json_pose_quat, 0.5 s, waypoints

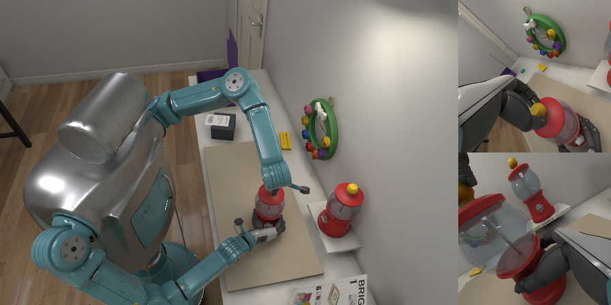R 481 170 82, -10 95 -31, 99 7 -13, 81, tips 15 -1 125, 21 93 127, 4 99 126. L 481 179 251, 0 0 -100, 18 -98 0, 30, tips 15 -24 124, 21 -68 125, 4 -69 125. Base. Camera 499 -402 1051, -19 64 -75, 96 29 0
{"right": {"position": [0.481, 0.170, 0.082], "rotation": [0.465, -0.579, -0.564, -0.363], "gripper": 0.081, "thumb": [0.015, -0.001, 0.125], "index": [0.021, 0.093, 0.127], "middle": [0.004, 0.099, 0.126]}, "left": {"position": [0.481, 0.179, 0.251], "rotation": [0.001, 0.996, 0.089, 0.001], "gripper": 0.030, "thumb": [0.015, -0.024, 0.124], "index": [0.021, -0.068, 0.125], "middle": [0.004, -0.069, 0.125]}, "base": [0.000, 0.000, 0.000]}

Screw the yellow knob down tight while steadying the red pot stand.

{"right": {"position": [0.481, 0.170, 0.081], "rotation": [0.466, -0.580, -0.562, -0.361], "gripper": 0.066, "thumb": [0.016, 0.023, 0.125], "index": [0.020, 0.080, 0.127], "middle": [0.004, 0.088, 0.125]}, "left": {"position": [0.481, 0.179, 0.249], "rotation": [0.002, 0.997, -0.073, 0.001], "gripper": 0.010, "thumb": [0.016, -0.038, 0.121], "index": [0.021, -0.061, 0.123], "middle": [0.004, -0.064, 0.124]}}
